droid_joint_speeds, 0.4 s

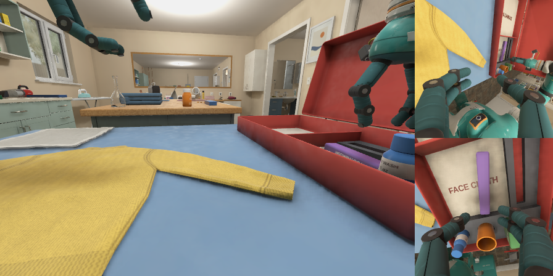R joints 107 103 -73 121 -76 86 -38, 421 -353 106, 0 0 -100, -16 -99 1, 49, tips 0 -33 146, 12 33 147, -12 33 147. L joints 100 73 -44 110 -59 70 -26, 467 65 237, -1 -70 -71, 1 -71 70, 46, tips 0 32 146, 12 -31 147, -12 -31 147. Torso joints 374. Base. Head -8 15. Camera 186 -13 145, 96 -14 -26, -14 -99 0

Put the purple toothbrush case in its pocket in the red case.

[-0.10, -0.01, -0.04, 0.03, -0.08, -0.13, 0.01, 0.68, 0.000, 0.004, -0.001, 0.000, -0.003, 0.000, 0.000, -0.003, 0.000, 0.00, 0.00, 0.00, 0.00, 0.00, 0.00, 0.00, 0.63, 0.000, 0.000, 0.000, 0.000, 0.000, 0.000, 0.000, 0.000, 0.000, 0.000, 0.000, 0.000, 0.000, 0.00, 0.00]
